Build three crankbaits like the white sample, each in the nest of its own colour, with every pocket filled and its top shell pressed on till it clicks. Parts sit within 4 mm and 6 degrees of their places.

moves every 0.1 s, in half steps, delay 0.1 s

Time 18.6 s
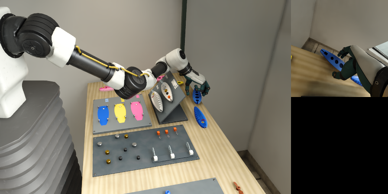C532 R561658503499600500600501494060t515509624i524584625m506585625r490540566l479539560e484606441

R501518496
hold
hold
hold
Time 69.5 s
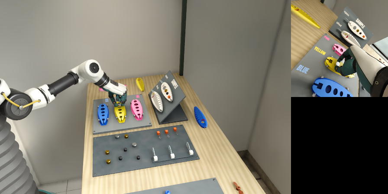C532 R468655478500600500599500517006t515531624i516559626m506544565r490542557l478542552e387610416

hold
R497494500
R498492499
hold
hold
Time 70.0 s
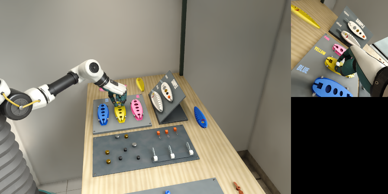C532 R468654478500600500599500517006t515531624i516559626m506544565r490542557l478542552e387610416

R497498500
R497502500
hold
hold
hold
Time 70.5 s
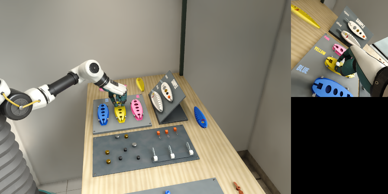C532 R468655478500600500599500517006t515531624i516559626m506544565r490542557l478542552e387610416

R496494499
R496492499
hold
hold
